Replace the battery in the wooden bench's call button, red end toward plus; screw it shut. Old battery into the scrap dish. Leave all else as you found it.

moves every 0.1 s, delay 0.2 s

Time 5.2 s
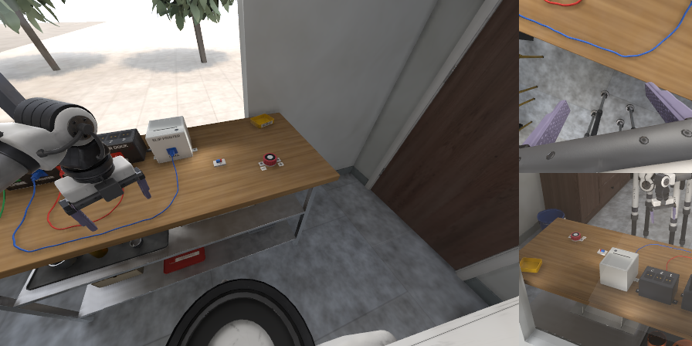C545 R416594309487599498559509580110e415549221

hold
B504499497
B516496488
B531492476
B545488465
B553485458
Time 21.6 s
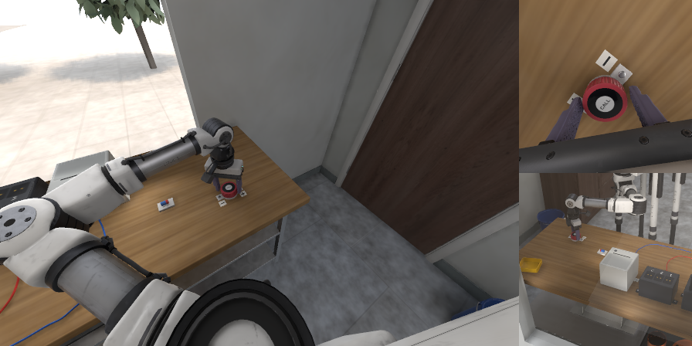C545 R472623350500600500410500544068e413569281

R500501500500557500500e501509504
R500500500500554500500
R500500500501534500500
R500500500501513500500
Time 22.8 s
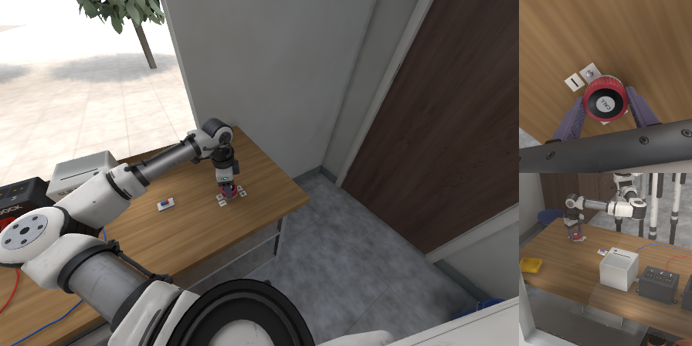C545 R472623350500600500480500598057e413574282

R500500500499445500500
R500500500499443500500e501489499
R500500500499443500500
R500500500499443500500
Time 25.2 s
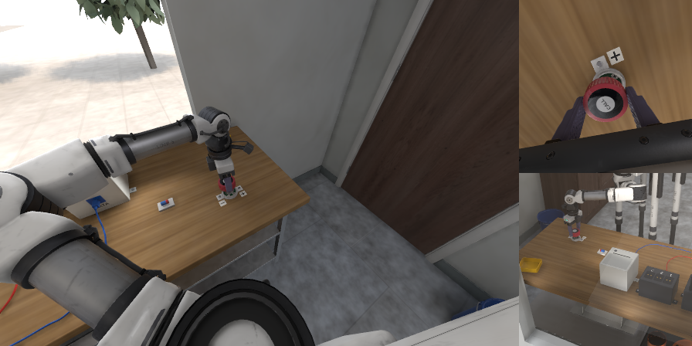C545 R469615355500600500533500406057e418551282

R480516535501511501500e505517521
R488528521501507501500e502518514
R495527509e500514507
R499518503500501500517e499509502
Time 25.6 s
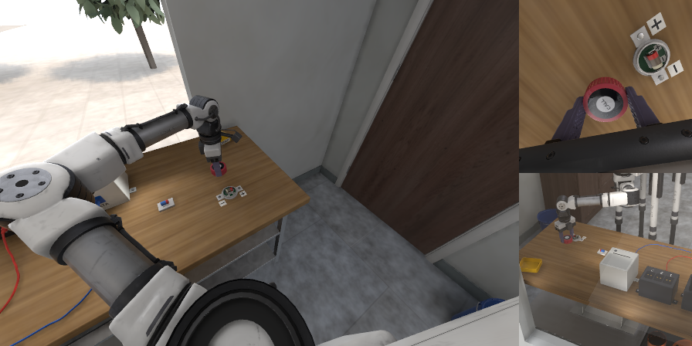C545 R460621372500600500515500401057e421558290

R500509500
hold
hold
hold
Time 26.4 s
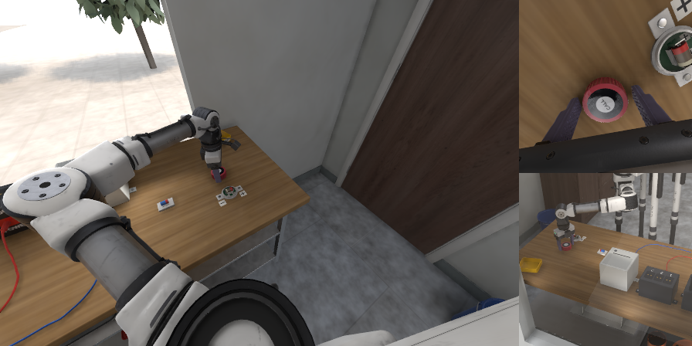C545 R459622373500600500515500401074e421560291

R512478479500489500500
R516488472500486500500e496483482
R518496468499484500460e496484481
R519500467499483500460
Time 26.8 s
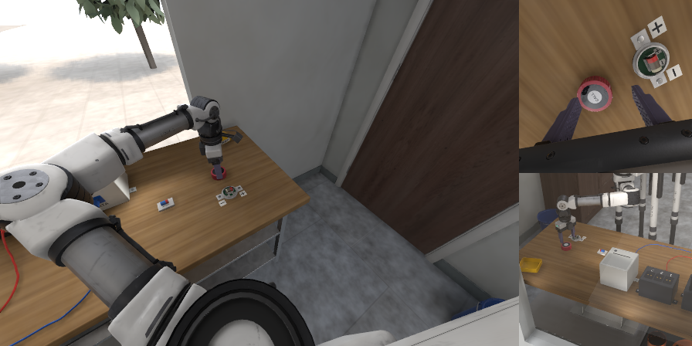C545 R465615363500600500531500405074e419553285

R518500468499484500460
R514500474500487500500
R510500482500491500460
R505500491499495499468
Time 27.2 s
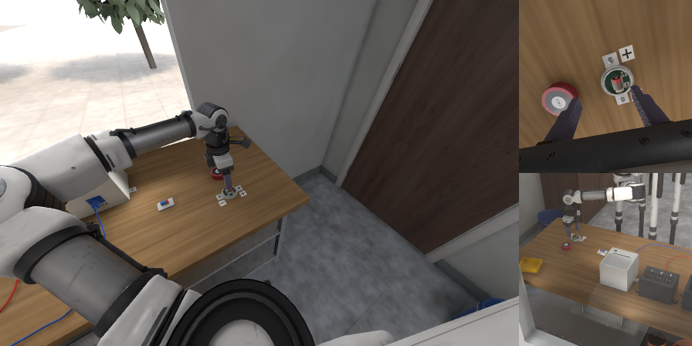C545 R471614351499600501550501414050e418549279

hold
hold
R500501500500500500500
hold
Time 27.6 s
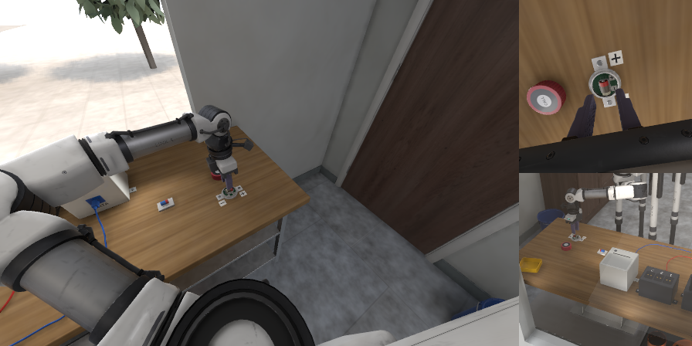C545 R472614350500600500553499415025e418548277

hold
hold
R500510501
R501520502e499506504
R501522501
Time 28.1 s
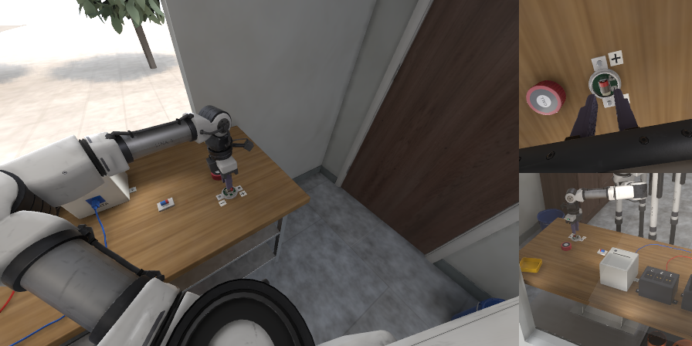C545 R472615350500600500553500415025e418549278

R500516500
R500509500
hold
hold
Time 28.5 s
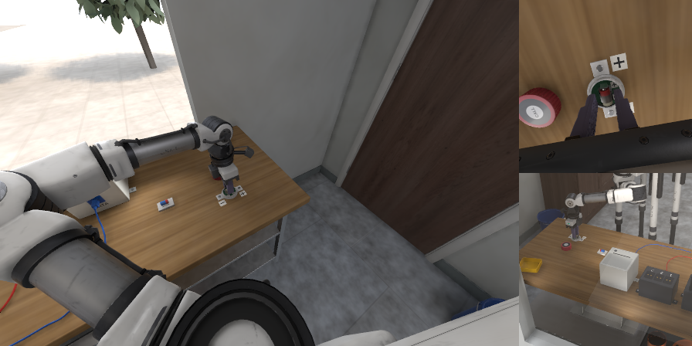C545 R472623350500600500553500415025e417551279

R500499500500500500475
hold
hold
hold
hold
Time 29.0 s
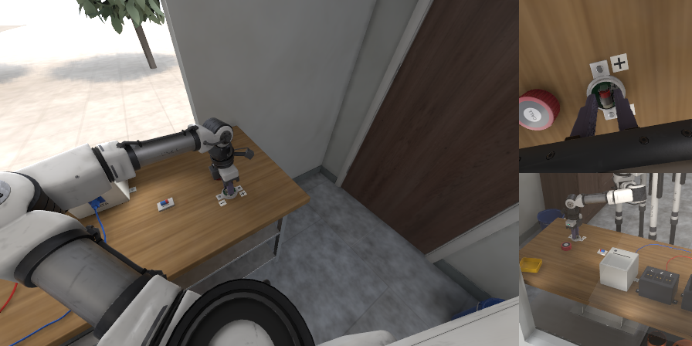C545 R472623350500600500553500415025e417552279

hold
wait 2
R500488501
R499477503501500500500
R496474513505500501500
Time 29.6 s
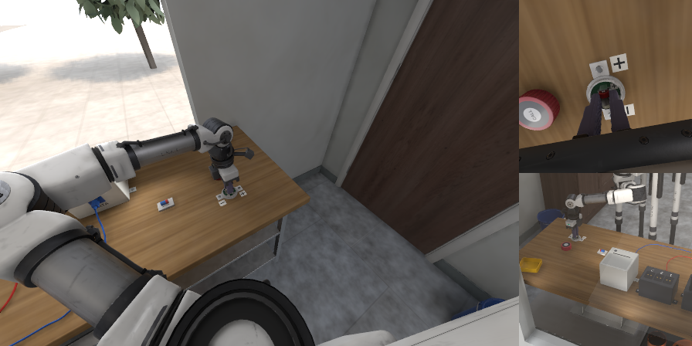C545 R472623350500600499553499415013e418551279

R492477527509500503500e502499504
R488484542513500504500e500510510
R484492552516500504500e501511513
R482495557518500504500e503507513
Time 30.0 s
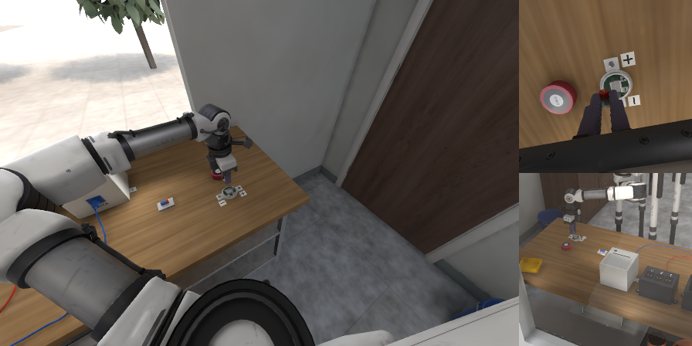C545 R469612361497599511552511416013e418551280

R482495558519500505500e504505512
R483496558519500505500e505507514
R483497558517500505500e506508516
R483498557515500504500e507510519
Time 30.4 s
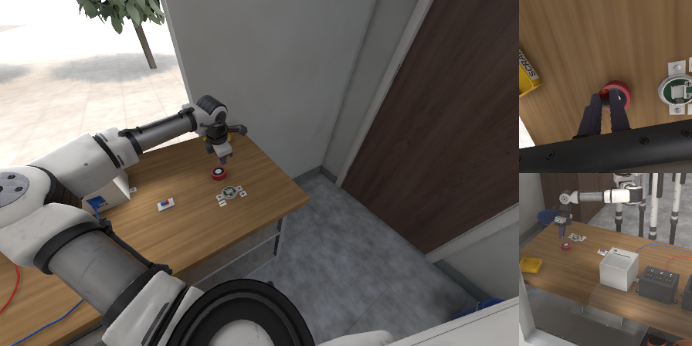C545 R463610382491594533551532421013e420554286

R483500556514500503500e508513521
R483502556512500503500e510516523
R483504555510500503500e514516527
R483506555508500502500e517516528
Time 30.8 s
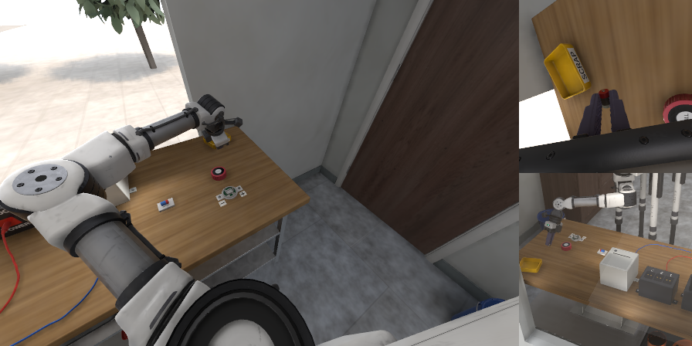C545 R455610406487585551549550429013e424559296

R484507552506500502500e520516529
R487506542505500501500e518514525
R491505530503500501500
R495503515502500501500
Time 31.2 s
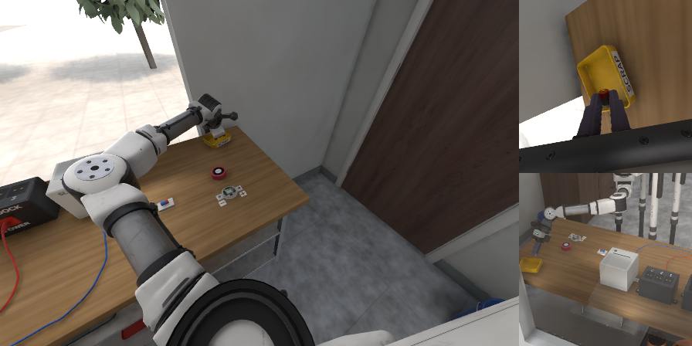C545 R448612429484579559548559435013e431566307

R499501505
hold
hold
R501511499
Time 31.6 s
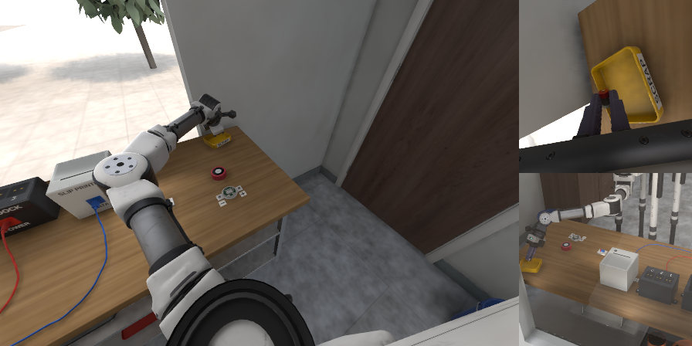C545 R447613433484578561547560436013e433567310

R501522499
R501524499
R500517499500500500511
R500509499e499503499
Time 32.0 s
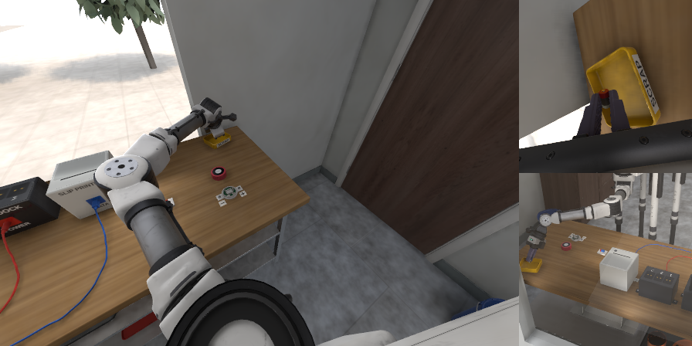C545 R447619433484578561547560436013e433571310

Re500498499
hold
hold
hold
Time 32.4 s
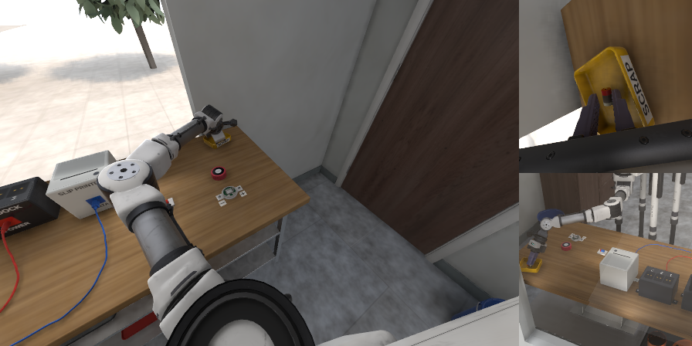C545 R447622433484578561547560436024e433571310

hold
hold
hold
R500498500
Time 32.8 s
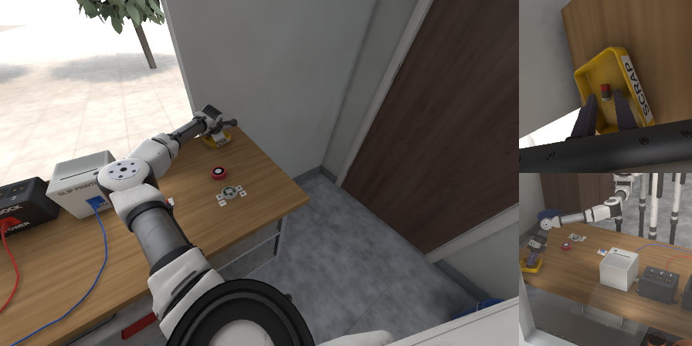C545 R447622433484578561547560436024e433571310

R500486500
R499473498
R496468486498500499500
R491472470496500499500e484479477
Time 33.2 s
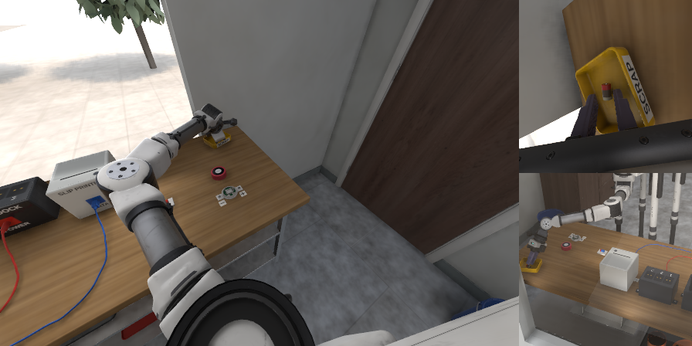C545 R447618433484578561547560436024e433569309

R486485456494500498500e477481468
R484497449493500498500e474488463
R484504445492500498500e474492459
R484505444492500498500e477492459
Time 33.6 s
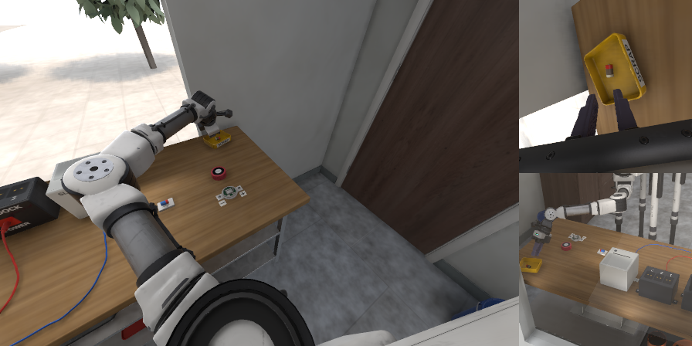C545 R442609416486582555549554432024e424562297

R484504444491500498500e480494459
R483504444490500497500e483495461
R483505443489500497500e485495461
R484504443488500497500e488495462
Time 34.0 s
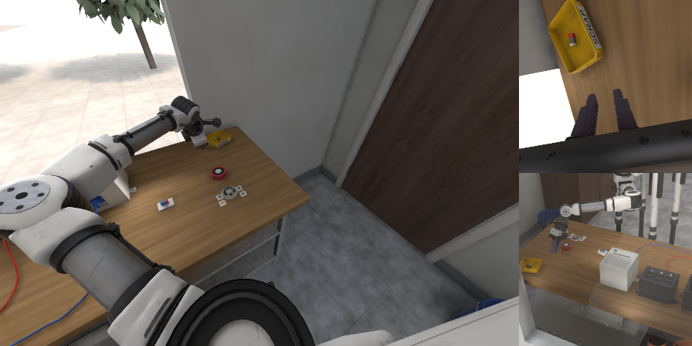C545 R436610396488588546550546426024e415559280

R485505443486500496500e491495465
R484505443485500496500e493495466
R484503442485500496500e494495467
R484503442485500496500e496495468
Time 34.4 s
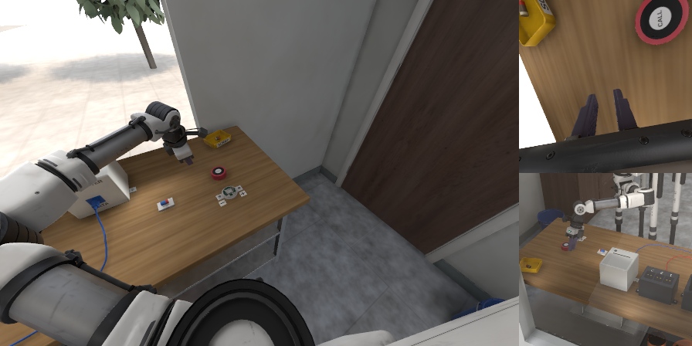C545 R429612369493596528552528419024e411557264

R484504443485500496500e497496468
R485504445486500496500e498498469
R487502455488500497500e500496476
R491502467491500498500
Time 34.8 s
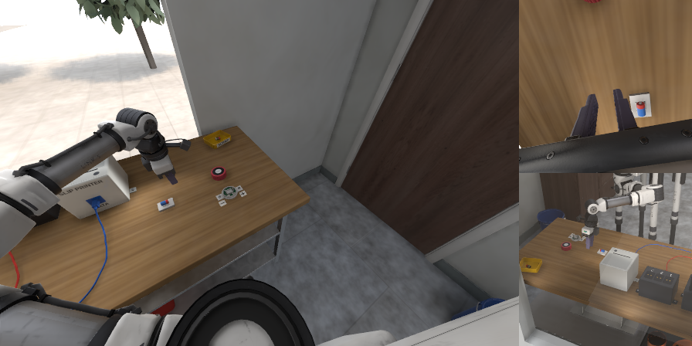C545 R423613348497599510553510416024e409555250

R495501483
R498501494498500499500
hold
hold
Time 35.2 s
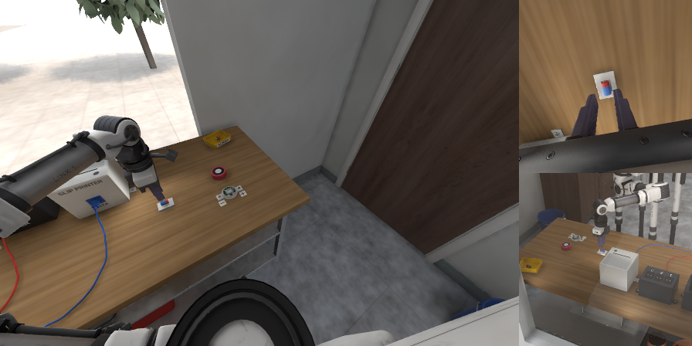C545 R419614336500600500553500415024e410555246

R500508501
R500516501
R500519501
R500518501
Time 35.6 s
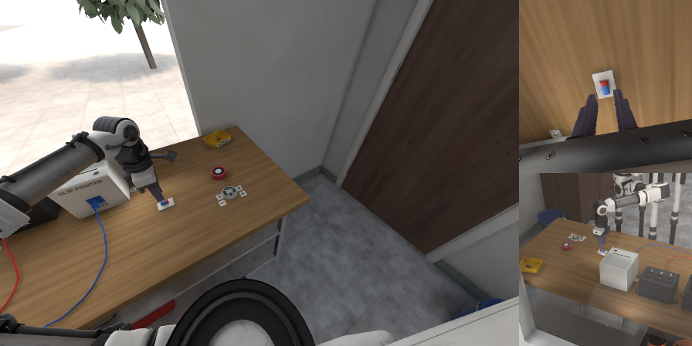C545 R419616336500600500553500415024e409556246

R500515500
R500511500
R500506500
hold
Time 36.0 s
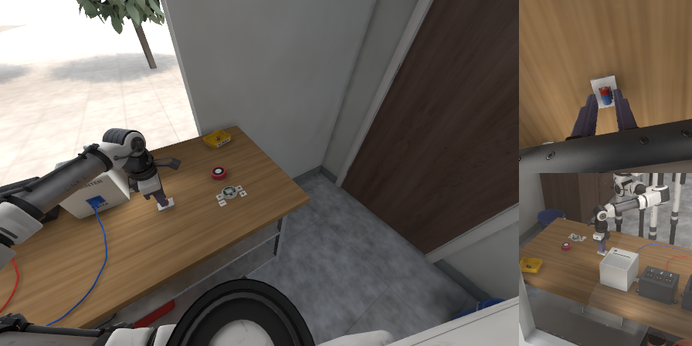C545 R419623337500600500553500415024e408560246

hold
R500500500500500500476
hold
hold
hold
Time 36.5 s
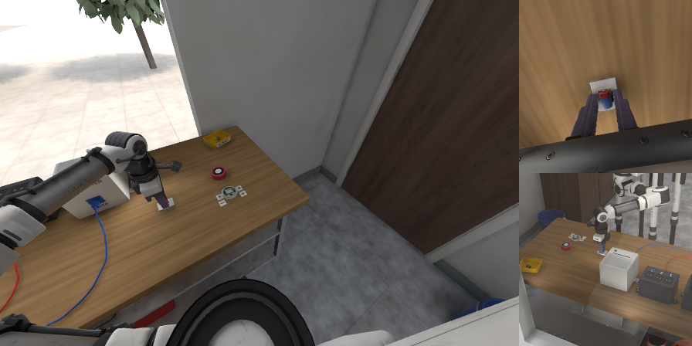C545 R419624337500600500553500415024e408560247

hold
hold
R501486500e502491498
R503472501501500501500e504484498
R513467505506500503500e505482495
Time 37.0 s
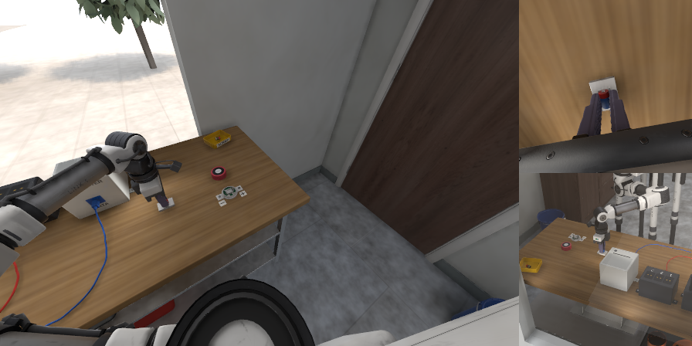C545 R420622337500600500553500415013e408559246

R525472509511500505500e506482492
R533480513515500508500e505486492
R540488515516500508500e504489497
R547494515512500506500e500500511
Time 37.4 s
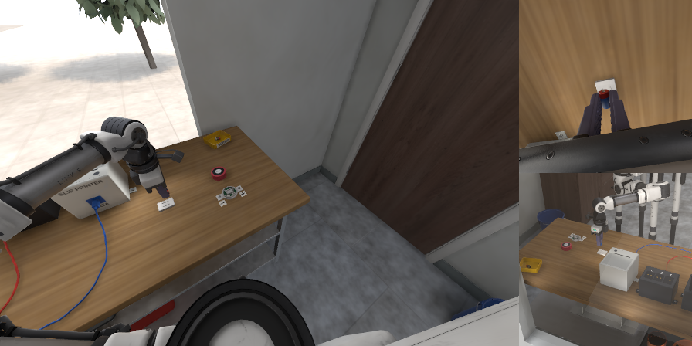C545 R427611339494599511553512416013e411552244

R552498515507500503500e498508528
R554505514499500499500e501505543
R554510512492501496500e506498551
R551513509487501493500e510499554
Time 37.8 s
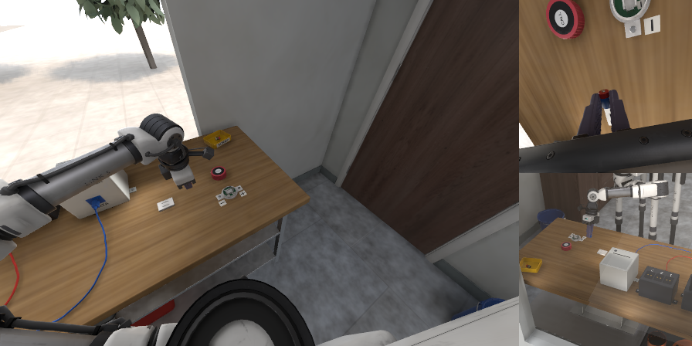C545 R447609346487596526551529419013e411552254

R545513507485500492500
R534511505486500493500
R525507504490500495500
R514504502495500497500
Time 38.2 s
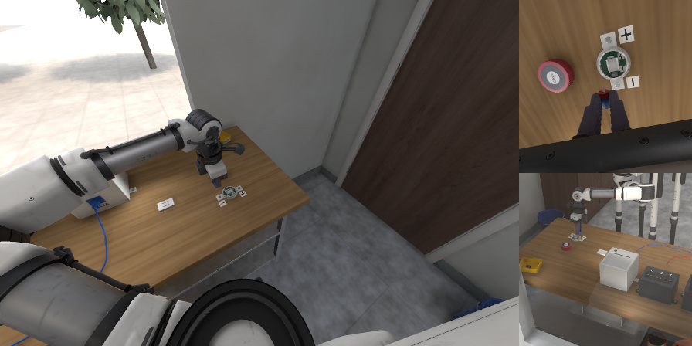C545 R467614349496600507552508415013e415553275

hold
hold
hold
R499508500
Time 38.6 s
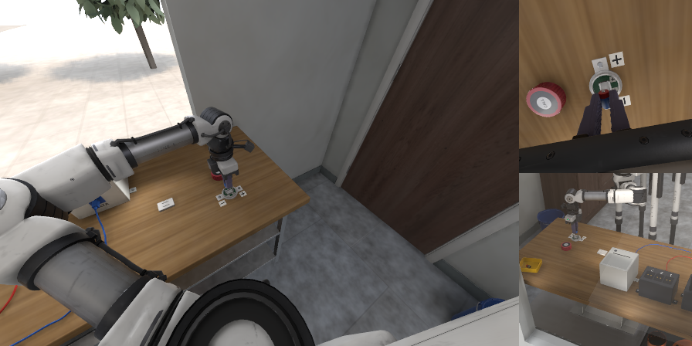C545 R472616350500600500553500415013e416554279

R499515500
R500516500
R500512500
R500509500
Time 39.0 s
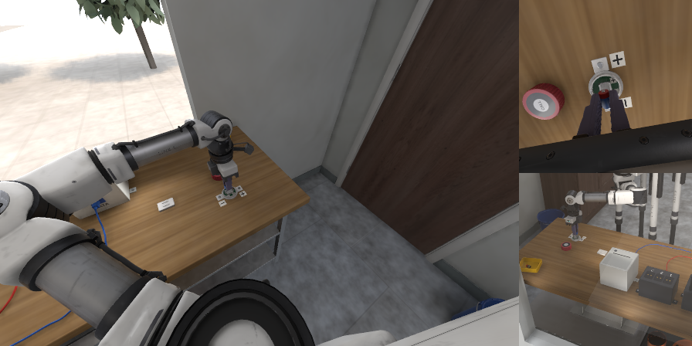C545 R472620350500600500552500415013e416557279

R500508500e500501500
R500505500
R500502500
hold
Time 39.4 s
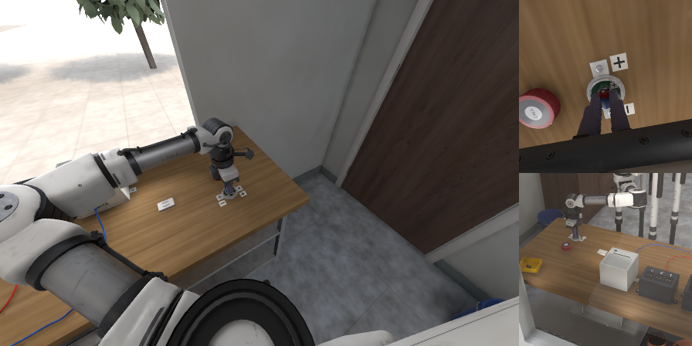C545 R472624350500600500552500415013e416557280

hold
R500500500500499499510
hold
R500500500500500500500
hold
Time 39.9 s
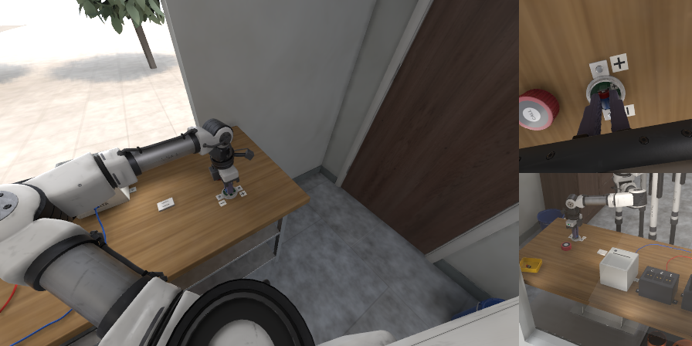C545 R472624350500600500553500415013e415557279

hold
hold
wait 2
R500489500
R498479503500500500540
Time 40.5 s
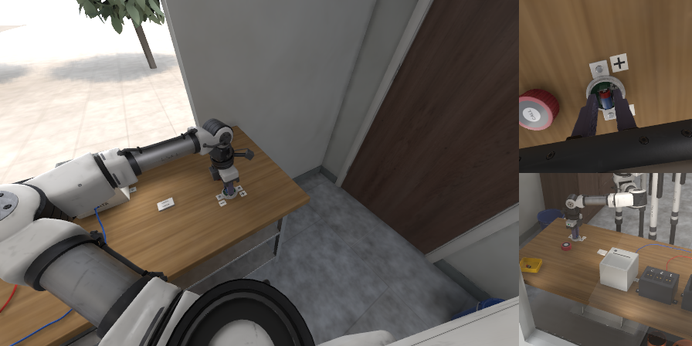C545 R472624350500600500553500415023e415557279

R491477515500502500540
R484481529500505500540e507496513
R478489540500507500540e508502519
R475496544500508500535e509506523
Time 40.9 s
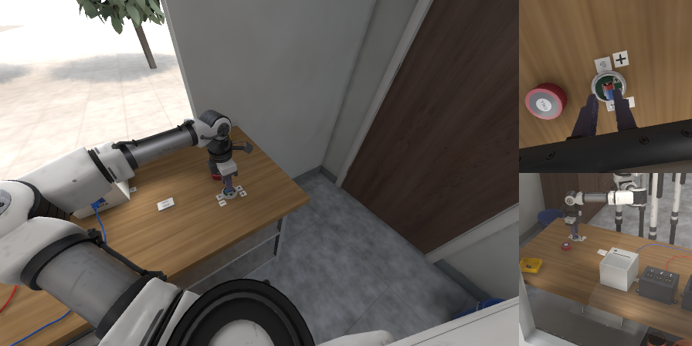C545 R469615356500600500550500413043e417555281

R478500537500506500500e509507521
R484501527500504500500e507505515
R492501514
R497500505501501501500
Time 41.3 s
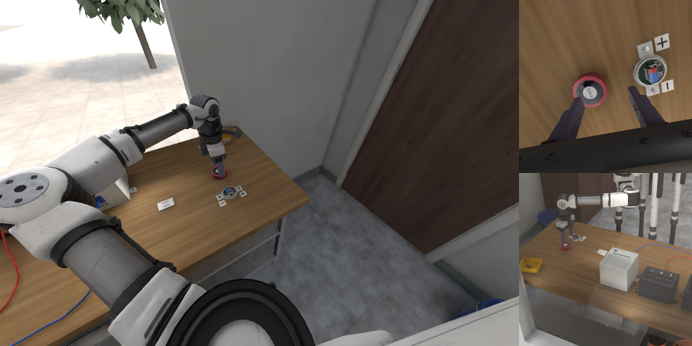C545 R461614370501600499543499410077e421557290

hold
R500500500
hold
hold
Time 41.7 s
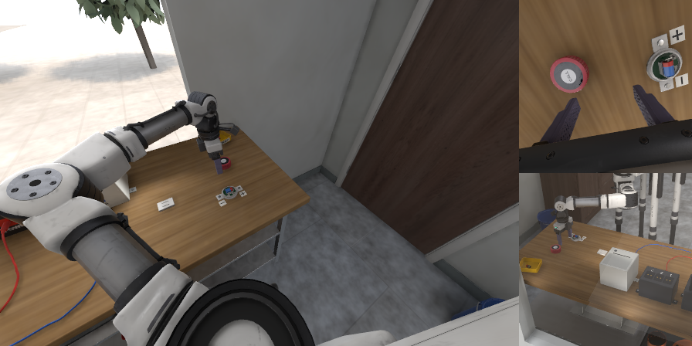C545 R459614373500600500541500409078e421558290

R502500509
R503500518
R505500527
R505500531
R505500527
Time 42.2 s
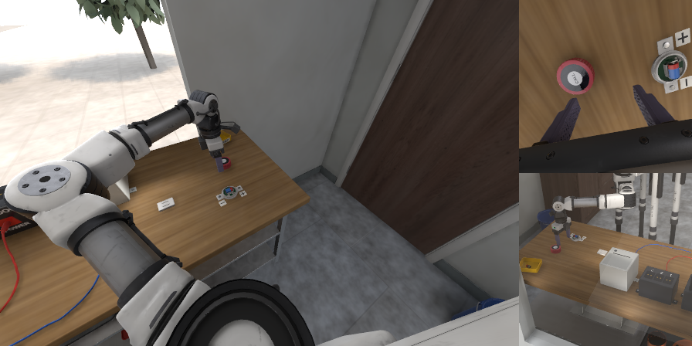C545 R460614379500600500541500409078e424559296

R503500519
R502500510e506498506
hold
hold
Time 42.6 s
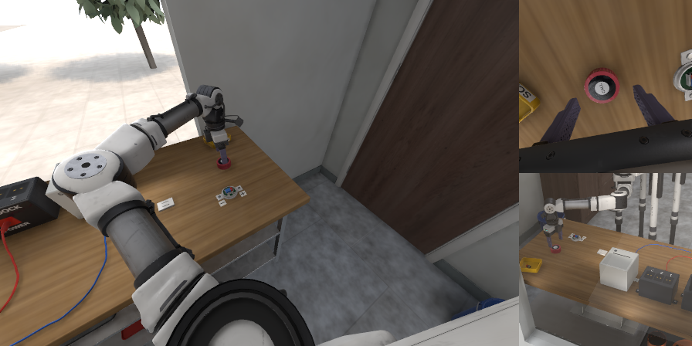C545 R462614388500600500541500409078e429560303

hold
hold
hold
R500511500500500500491
R499523500
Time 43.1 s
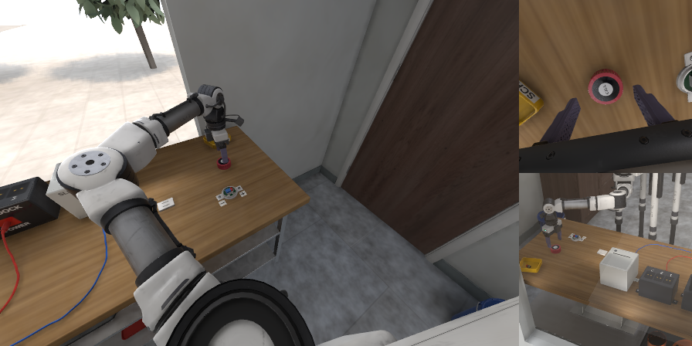C545 R462614388500600500541500409078e429559303

R499527500
R500523500
R500513500
R500505500
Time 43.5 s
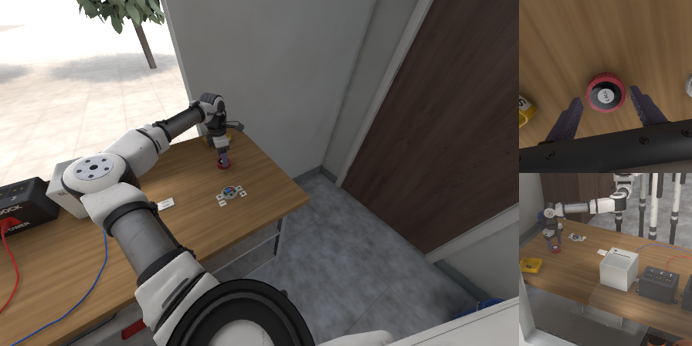C545 R462624388500600500541500409069e428565304

hold
R501500500500500500475
hold
hold
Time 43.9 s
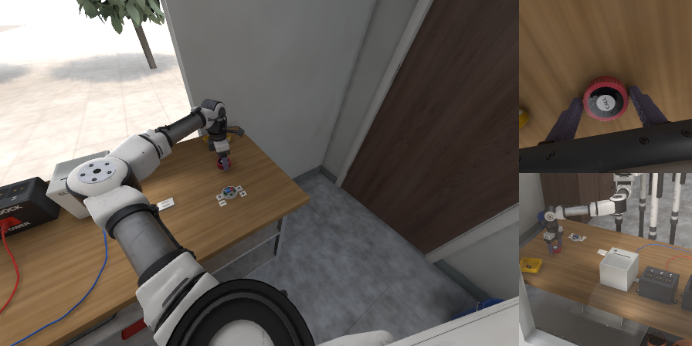C545 R462625388500600500541500409069e428566304

hold
hold
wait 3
R500487498e501490498
R501475494e500484495
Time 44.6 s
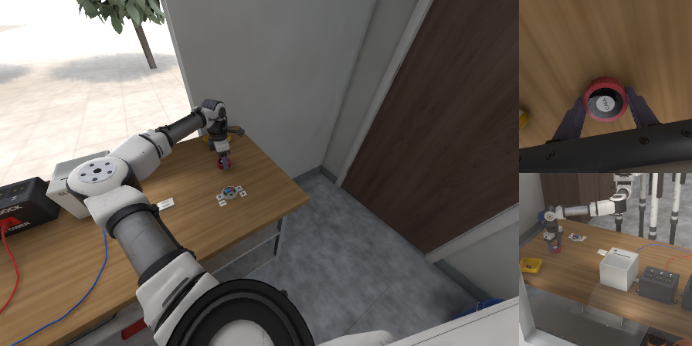C545 R462625388500600500541500409057e428566304

R506475478e492483484
R510485461e484487474
R512493451e480491468
R514499448e481493467
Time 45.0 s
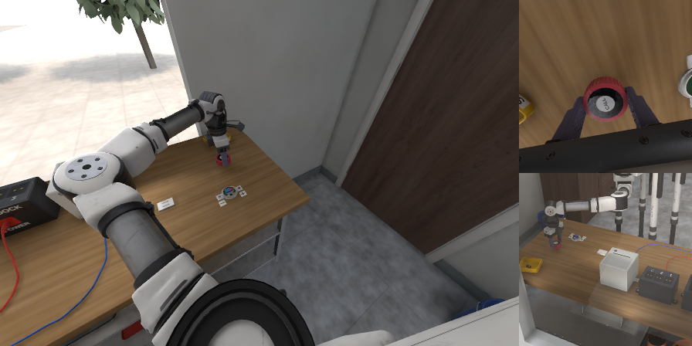C545 R464616379500600501541501409057e425559297

R515501448e484492468
R514502450e486494470
R511502459e489497476
R508502470e493498483
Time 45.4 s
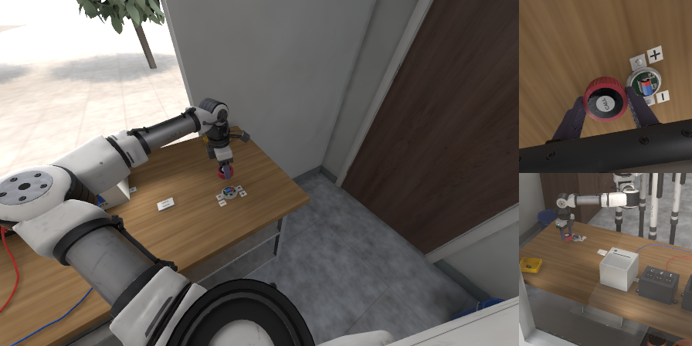C545 R469616361499600501541501409057e418556283

R505501484
hold
hold
hold
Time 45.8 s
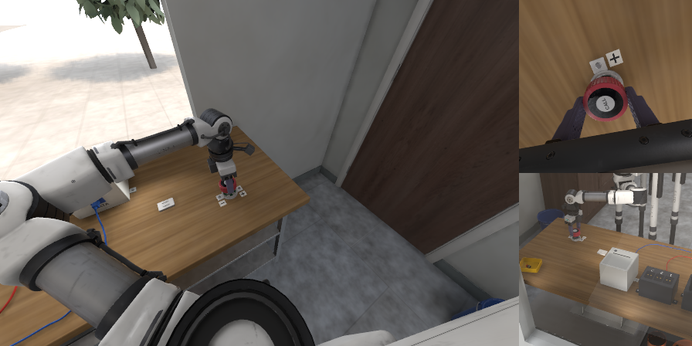C545 R472617350500600501541501409057e416555279

R500509500
R500517500
R500517500
R500511500
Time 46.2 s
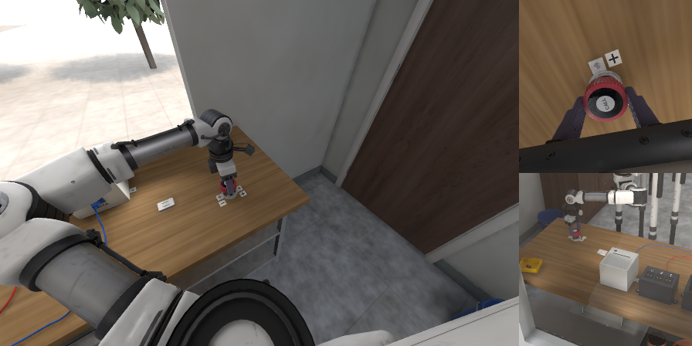C545 R472619350500600500541500409057e415557279

R500505500
hold
hold
R499502501500522500500e499504500
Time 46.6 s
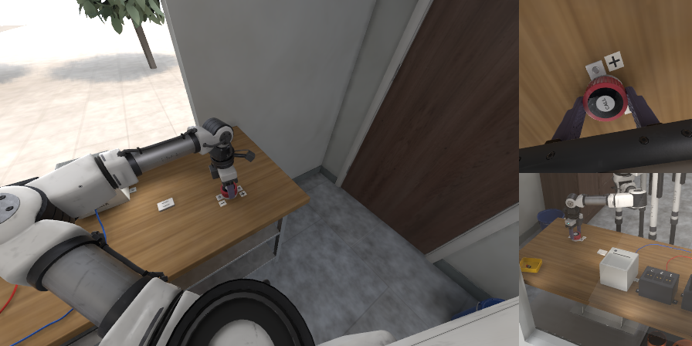C545 R472623350500600500541500409057e415559280

R499502501500544500500
R499502501500554500500
R499502500500554500500e498512502
R499502500500554500500
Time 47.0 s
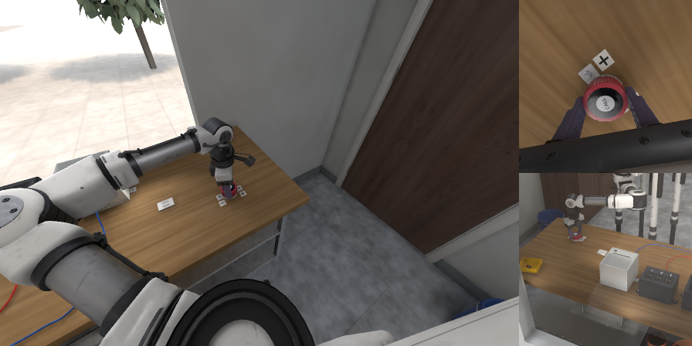C545 R472623350500600500492500400057e414562280

R499502500500555500500e498511501
R500502501500555499500
R499502501500555499500e498510500
R499502501501554499500
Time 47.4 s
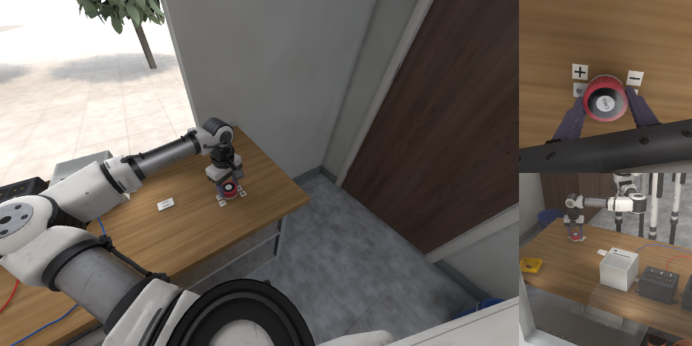C545 R472623350500600500424500435057e414567281

R499502500501554499500
R499502501501555499500e498510499
R500502501501555499500
R500502501501554499500
